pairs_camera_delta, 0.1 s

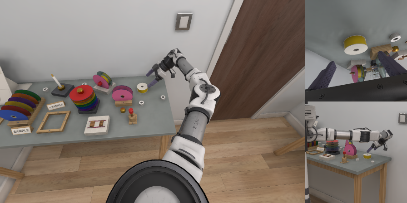R -23 -139 827, -70 52 48, 12 75 -65, 99. Base. Camera 619, 0 -65 -76

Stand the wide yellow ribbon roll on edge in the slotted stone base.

position x=-2 y=+3 z=+2 rotation rx=-0.1 ry=+0.0 rz=-0.1 | base forward=+0 left=+0 turn_left=+0.0
